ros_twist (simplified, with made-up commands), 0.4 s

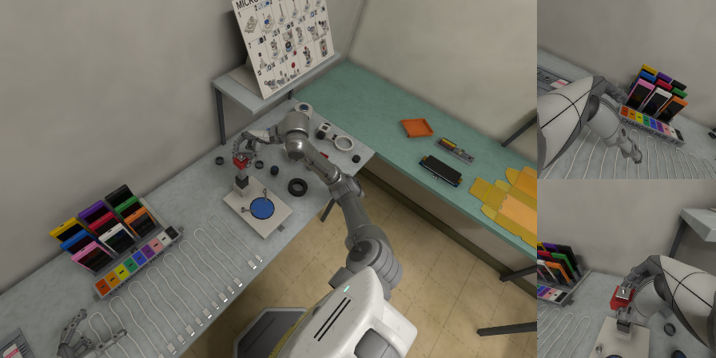R 606 -271 235, 1 56 -83, 100 0 2, 37, tips 14 24 134, 26 76 136, 7 77 135, -11 46 60. L 499 334 149, 39 -78 -50, -90 -44 0, 104, tips 9 10 133, 26 -112 135, 7 -113 135, -11 -44 71. Base. Camera 168 115 995, 35 -43 -83, -71 -70 7

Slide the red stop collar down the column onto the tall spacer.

right_twist: {linear: {x: 0.000, y: 0.001, z: -0.135}, angular: {x: 0.00, y: 0.00, z: 0.00}}
right_gripper: {position: 0.022}
right_thumb: {thumb_x: 0.000, thumb_y: 0.000, thumb_z: 0.000}
right_index: {index_x: 0.000, index_y: 0.000, index_z: 0.000}
right_middle: {middle_x: 0.000, middle_y: 0.000, middle_z: 0.000}
right_ring: {ring_x: 0.000, ring_y: 0.000, ring_z: 0.000}
left_twist: {linear: {x: 0.000, y: 0.000, z: 0.000}, angular: {x: 0.00, y: 0.00, z: 0.00}}
left_gripper: {position: 0.104}
left_thumb: {thumb_x: 0.000, thumb_y: 0.000, thumb_z: 0.000}
left_index: {index_x: 0.000, index_y: 0.000, index_z: 0.000}
left_middle: {middle_x: 0.000, middle_y: 0.000, middle_z: 0.000}
left_ring: {ring_x: 0.000, ring_y: 0.000, ring_z: 0.000}
cmd_vel: {linear: {x: 0.000, y: 0.000}, angular: {z: 0.000}}
